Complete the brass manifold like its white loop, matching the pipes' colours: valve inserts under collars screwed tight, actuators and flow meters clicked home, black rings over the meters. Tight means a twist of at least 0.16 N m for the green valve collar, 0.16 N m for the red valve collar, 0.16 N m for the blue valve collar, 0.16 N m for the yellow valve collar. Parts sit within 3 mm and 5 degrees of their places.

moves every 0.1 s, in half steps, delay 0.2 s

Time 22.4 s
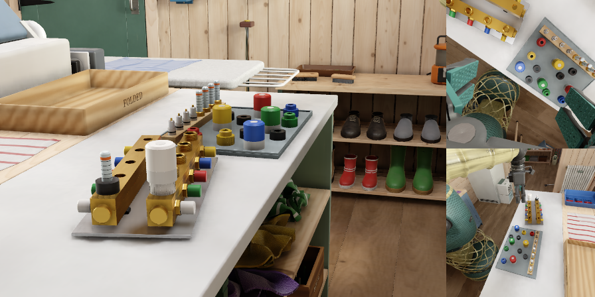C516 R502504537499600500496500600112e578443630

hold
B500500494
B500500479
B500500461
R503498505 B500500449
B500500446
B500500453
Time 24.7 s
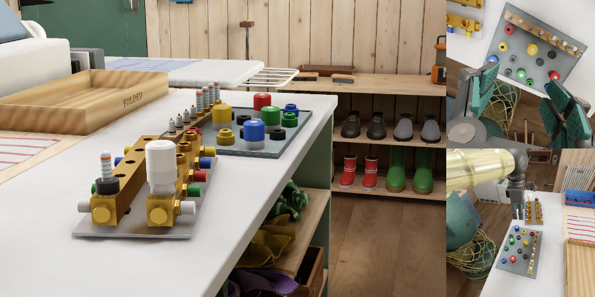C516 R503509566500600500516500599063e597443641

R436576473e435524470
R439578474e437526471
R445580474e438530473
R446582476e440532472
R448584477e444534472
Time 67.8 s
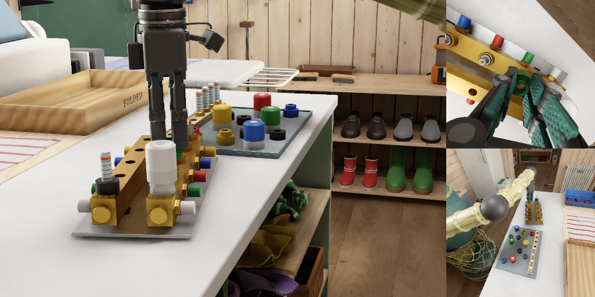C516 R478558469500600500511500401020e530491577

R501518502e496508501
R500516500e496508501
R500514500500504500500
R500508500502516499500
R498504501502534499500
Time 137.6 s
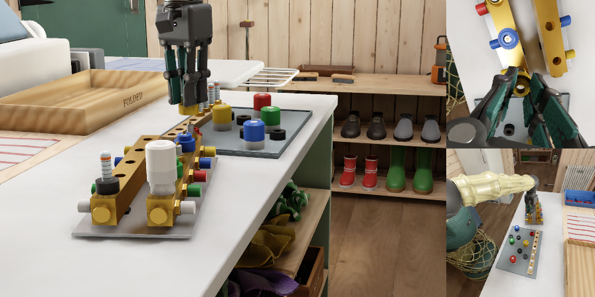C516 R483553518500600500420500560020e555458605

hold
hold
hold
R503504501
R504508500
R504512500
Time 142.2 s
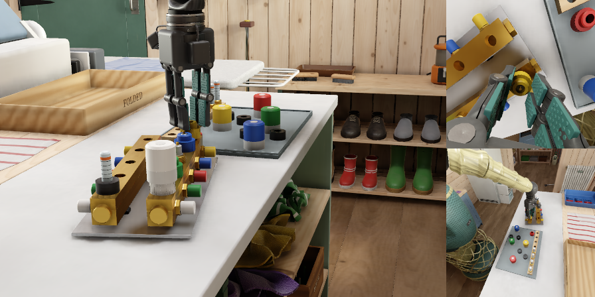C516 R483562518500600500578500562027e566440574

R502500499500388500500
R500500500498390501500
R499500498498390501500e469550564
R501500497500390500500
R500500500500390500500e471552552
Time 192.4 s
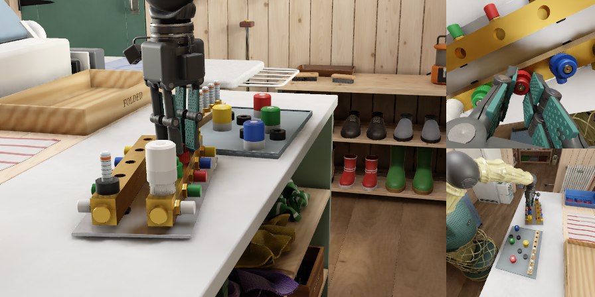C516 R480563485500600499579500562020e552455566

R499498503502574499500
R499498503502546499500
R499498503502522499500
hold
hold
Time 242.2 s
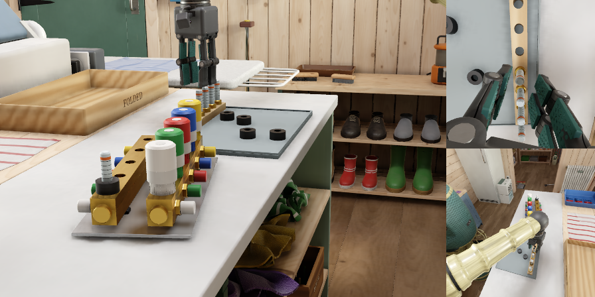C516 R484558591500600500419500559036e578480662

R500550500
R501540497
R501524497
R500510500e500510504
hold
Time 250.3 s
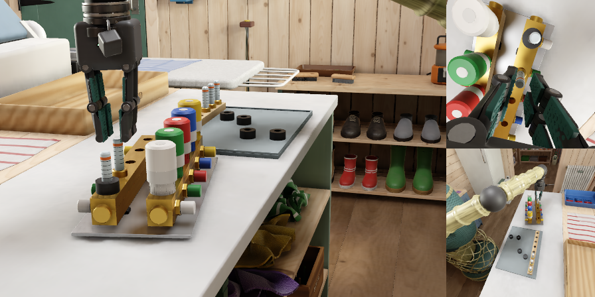C516 R459553472500600500401500510023e532486567

R521482597500504500500e520474595
R523488603500504500500e523478598
R523490603502504499500e524482596
R521494603501504497500
R521496603499504498500
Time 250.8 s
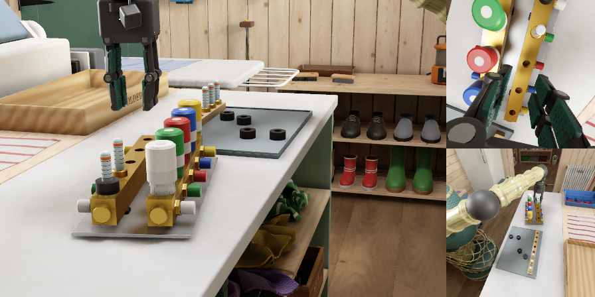C516 R464547493499600500401499513035e537479589

R523498605500504500500e534490592
R523498605502504499500e535496591
R523500603501504497500e536500587
R523500603501504497500e539500584
R523502603502504499500e543500582
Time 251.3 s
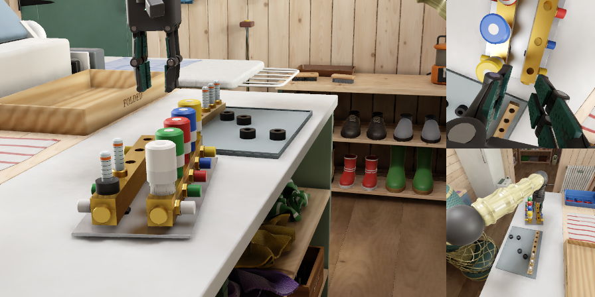C516 R471546522499600500402499517035e546476615

R523504603500506500500e546502581
R522506601e547506578
R523506603502504499500e549510576
R523506603502504499500e548512574
R523508603502504499500e549514571
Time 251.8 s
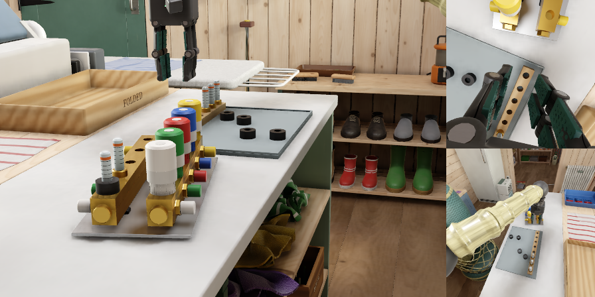C516 R477547550499600499402500521035e558476638

R523512603501504497500e552516568
R520514602499504498500e553520565
R521516599500504500500e552522563
R521516593502504499500e550520556
R518520581502504499500e544520547
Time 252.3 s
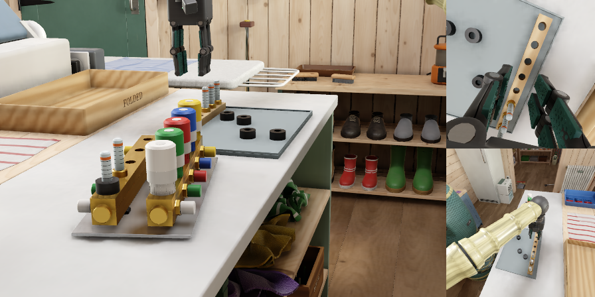C516 R483550578500600499403500525035e572481657

R514522563502504499500e533520536
R510522548502504499500
R507520529500504500500
R502514512500504500500
R501508502
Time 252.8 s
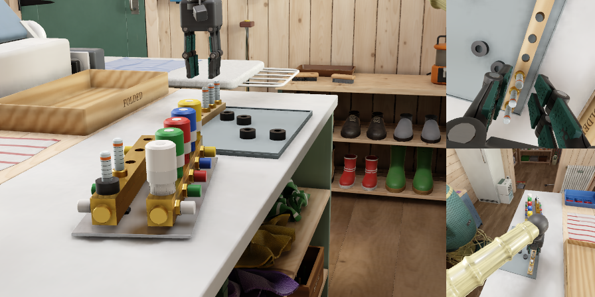C516 R487556599500600500404500529035e583486669

hold
hold
hold
R500500500
R500502500500500500488
R502514499
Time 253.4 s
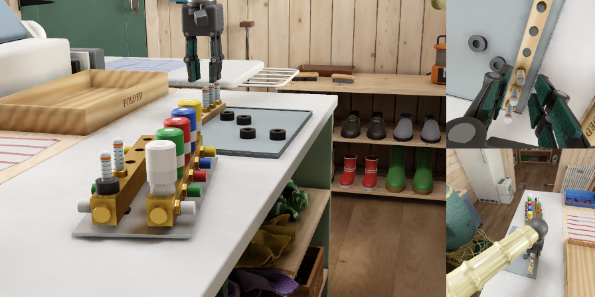C516 R488558600500600500405500530035e584487671

R501530497
R499546498
R500550500e491522505
R500540500e493520505
R502524499e497512503
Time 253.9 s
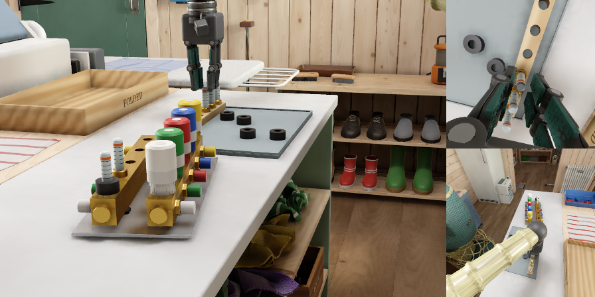C516 R488564600500600500405500530023e583489671

R501508497
R501502497
hold
R500502500500500500476
R500500500
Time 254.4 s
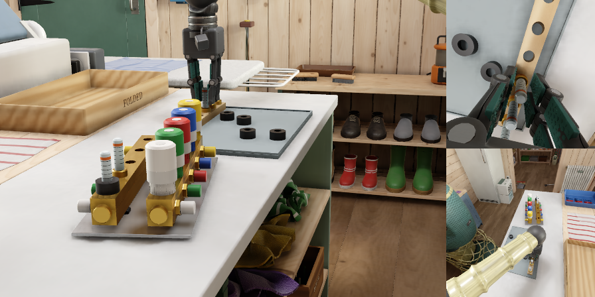C516 R488570600500600500405500530023e582492671

hold
hold
hold
hold
hold
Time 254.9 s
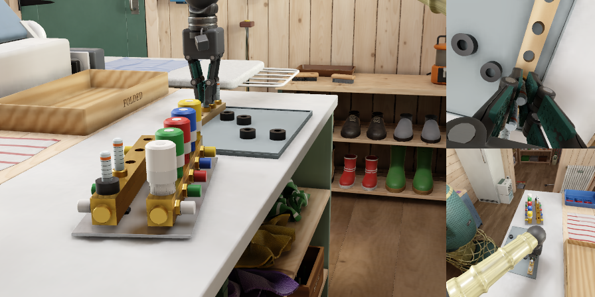C516 R488571600500600500405500530007e582492671

hold
R499484498
R499468496
R497460486
R495460472
R487462445502498499500e474480472
R482466421e457478455
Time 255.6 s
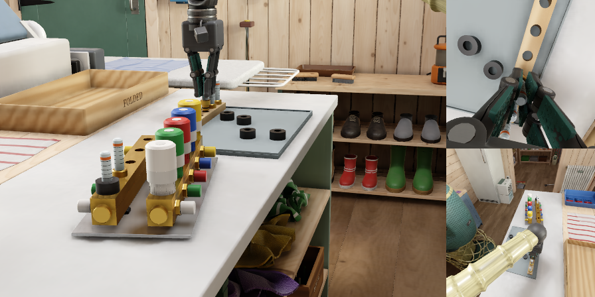C516 R487565599500600499405500530007e582489670

R478472405500496500500e449476445
R476476400500494500500e446476439
R476480400e447478435
R478484399498496501500e449482434
R477484397498494501500e450484432
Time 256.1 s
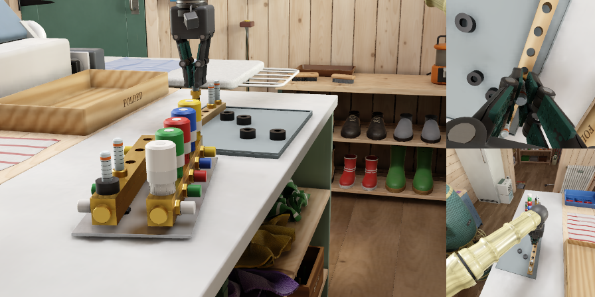C516 R483557579500600500404500528007e571483658

R477486397e448486428
R475488398501496502500e450490427
R477492397501494502500e454492426
R477492397498494501500e454494421
R475492398498496501500e456498420
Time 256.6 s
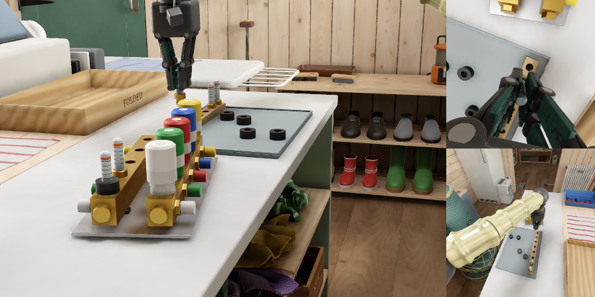C516 R476553551500600501403500524007e556479638

R475494398500496500500e457502418
R477498397500494500500e460502415
R477498397e464504413
R477500397499496503500e467508414
R478504399499494503500e469512414
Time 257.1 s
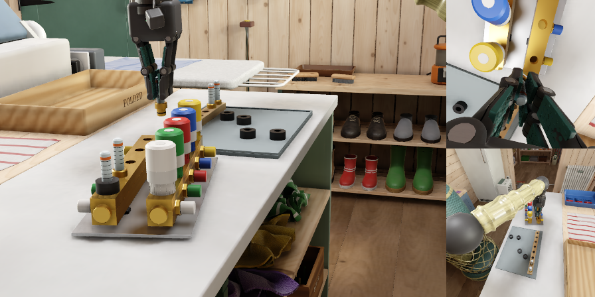C516 R469551523501600500402501519007e544478615

R477506402e470514413
R479510412500496500500e473520420
R484514425500494500500
R487518445499494503500
R491518461499496503500
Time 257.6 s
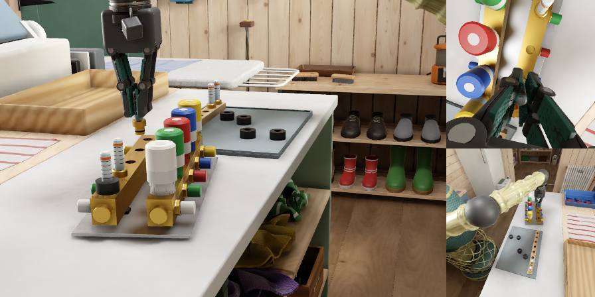C516 R463553496501600501401501515007e535482591

R496516478
R499512492500498500500
R500506500
hold
hold
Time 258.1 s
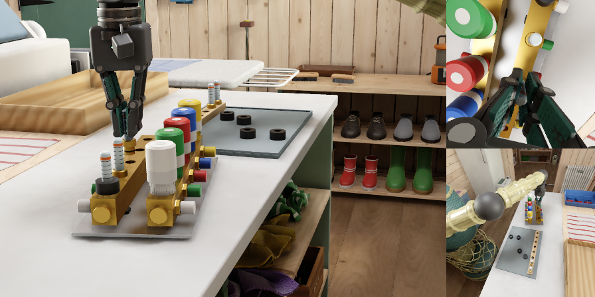C516 R461557487500600500401500511007e533485581

hold
R500508500
R499516498
R499520498
R500520500e494516507
R502518499e494516507
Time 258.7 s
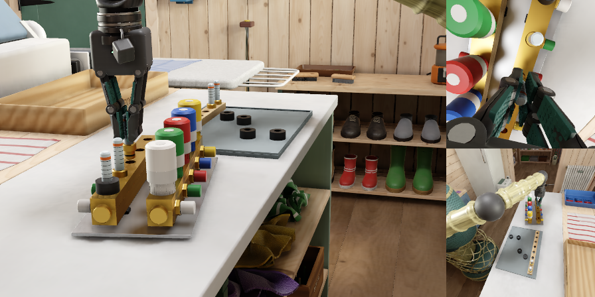C516 R461559487500600500401500511007e532486581

R500522500e497510503
R500518500
R500520500
R500528500
R500534500
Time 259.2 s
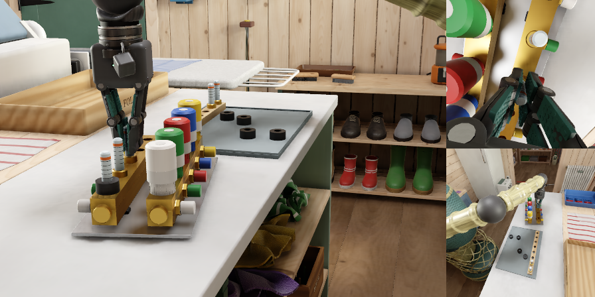C516 R461563487500600500401500511007e531488582

R500534500
R500532500499500498500
R500518500
R500506500
R500504500
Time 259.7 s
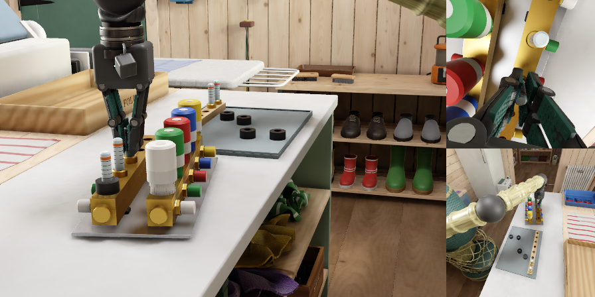C516 R461564487499600500401499511007e531488582

hold
hold
R500500500
R498496501
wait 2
R500496500499500498514
hold
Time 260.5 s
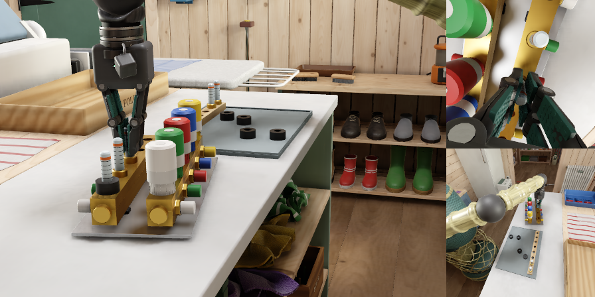C516 R461564487499600500401499511007e532487582

hold
hold
R500490500e499502503
R500474500e503494501
R500460500e506486500
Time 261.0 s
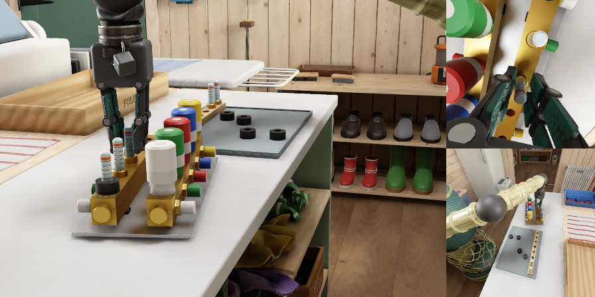C516 R461563487500600500401500511021e532487582

R500450500e510480498
R503452514500500500514e511478511
R507462536500502500500e515478533
R516472563e519478559
R521480586500504500500e524480583
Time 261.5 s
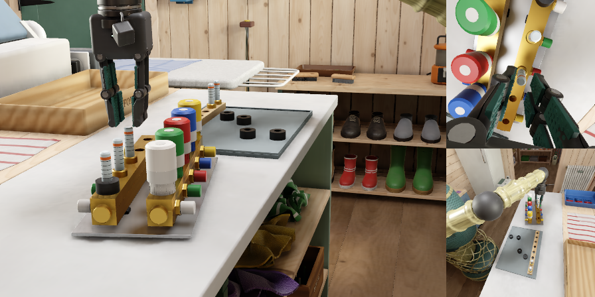C516 R461552489500600500401500511031e534484583

R524484600500506500500e530478594
R526490606e533484597
R526496606502504499500e534490594
R524498606502504499500e538492593
R524500606499504498500e539494590
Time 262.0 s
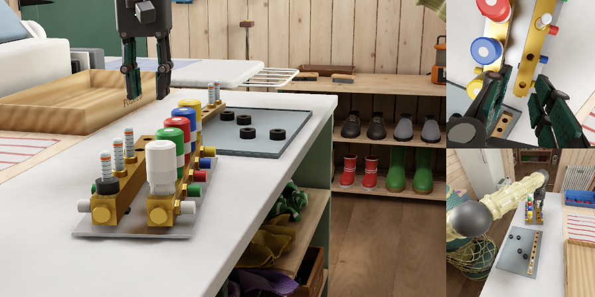C516 R468548514499600500401499515035e541478605

R526502606499506498500e543498588
R526502606e544502586
R525504604502504499500e546504581
R525504604502504499500e548506580
R526506606502504499500e550510579
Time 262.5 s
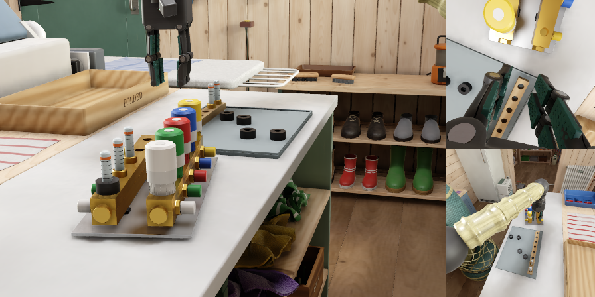C516 R474548543499600499402500519035e552477630

R526508606502506499500e553510576
R525508604e556514573
R525508602499504498500e556514568
R525510604499506498500e556518568
R525512604e558522566
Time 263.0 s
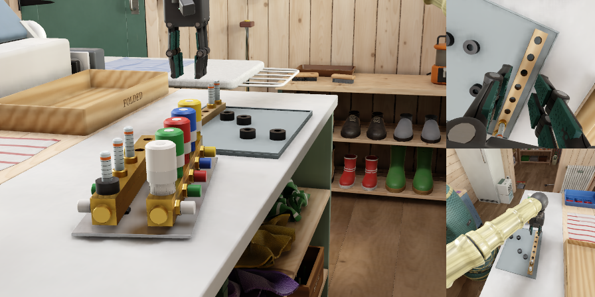C516 R481550571499600500403499523035e567480651

R525514604502504499500e558524561
R522514596502506499500e556524556
R521514586e549522548
R519516570502504499500e540518536
R514516553502504499500e530516527
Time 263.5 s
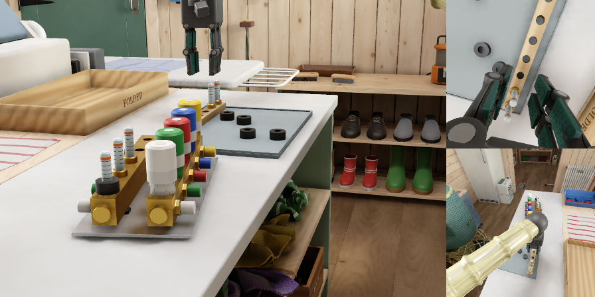C516 R488554599500600499404500528035e583486669

R509514533502504499500
R502512516
R500508506500502500500
hold
hold
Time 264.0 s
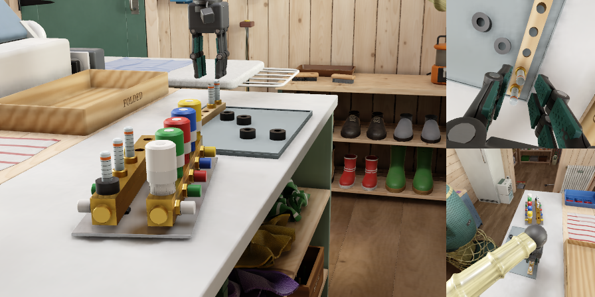C516 R491558610500600500405500530035e590490676

hold
hold
hold
R501514497500500500488
R501532497
R500546500
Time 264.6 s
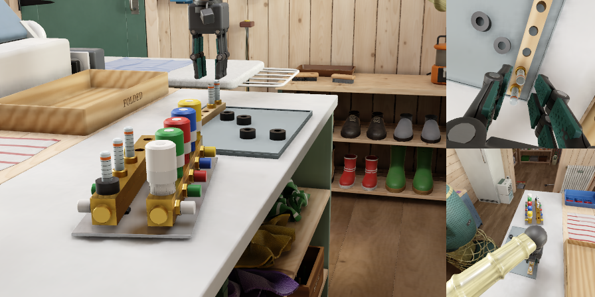C516 R491558610500600500405500531035e590490676

R500550500e493520505
R501538497e493518503
R502524499e497512503
R500510500
hold
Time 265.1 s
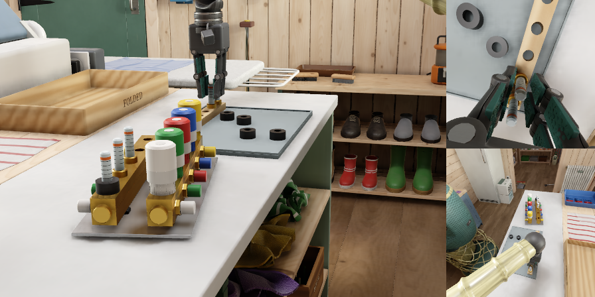C516 R491570610500600500405500531023e588494677

R499500498
R501500497500500500477
hold
hold
hold
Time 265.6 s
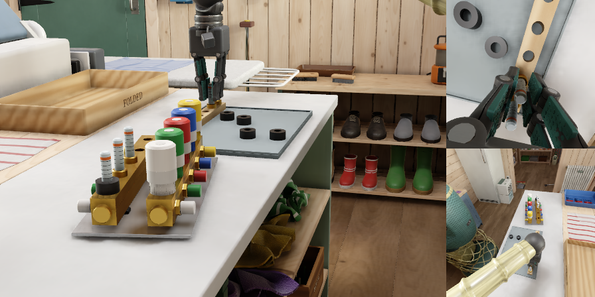C516 R491571610500600500405500531009e588495677

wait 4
R499498498
hold
hold
R502498499
hold
R499496498
R499482498
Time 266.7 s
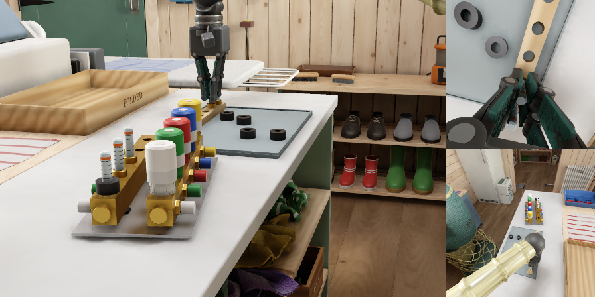C516 R491570610500600500405500531007e588494677

R500468496
R498460484
R492460469
R484466442502498499500e466478468
R478468416e450476455
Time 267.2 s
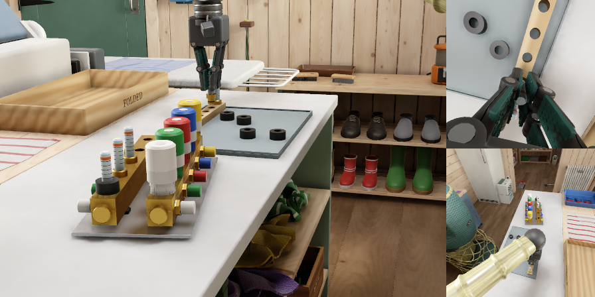C516 R490564608500600499405500531007e589492676

R475474402500496500500e442474445
R473480397500494500500e441476441
R472484395500494500500e439480438
R472486395498494501500e442480434
R474488394498494501500e444482432
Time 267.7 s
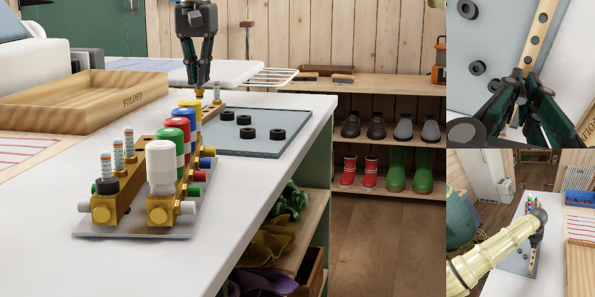C516 R484557584501600501404500527007e576485663

R475490396501494502500e445486429
R475492396501494502500e446488427
R472494395498494501500e447492424
R472494395498494501500e448494421
R472496395e450496421
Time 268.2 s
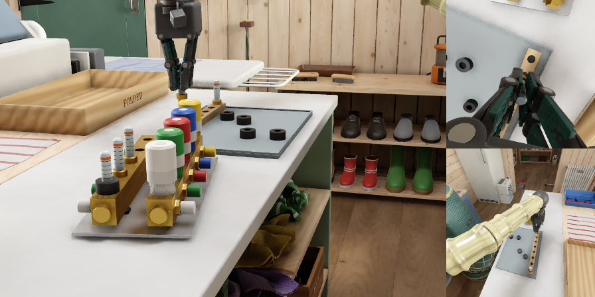C516 R477554556500600501402500522007e560480643

R475498396500496500500e453498417
R475500396500494500500e454504415
R472502395499494503500e459508415
R474502399499494503500e460508415
R477506408498494501500e465510421
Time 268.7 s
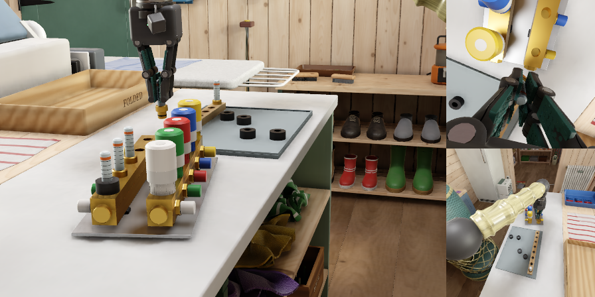C516 R469553527501600501401501517007e546480621

R480508420498494501500e471512430
R484510437500494500500e479514446
R489510455501494502500
R494512474
R498510488498498501500
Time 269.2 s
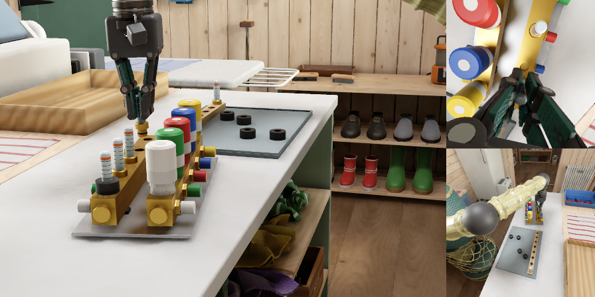C516 R463556505501600501401501511007e537483600

hold
hold
hold
R500508500
R500518500
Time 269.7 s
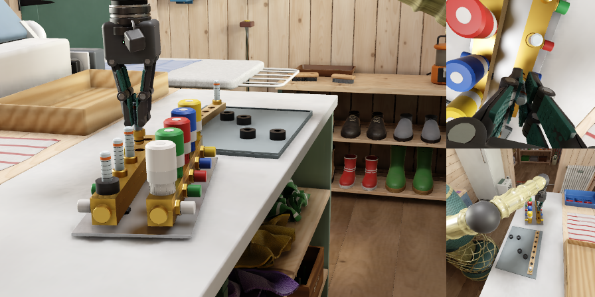C516 R463557503500600500400500510007e536484597

R500522500
R500520500
R502518499
R500518500
R500518500e494514502
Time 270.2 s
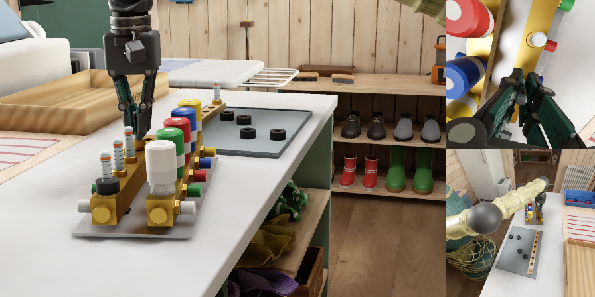C516 R463562503500600500400500510007e535486597

R500520500
R500526500
R500532500
R500534500
R500532500
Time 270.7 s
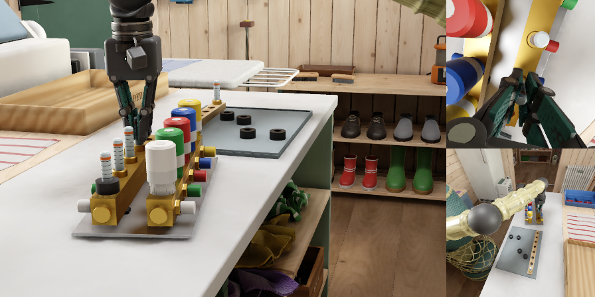C516 R463564503499600500400499510007e534487597

R500520500
R500508500
R500504500
hold
hold
R500500500
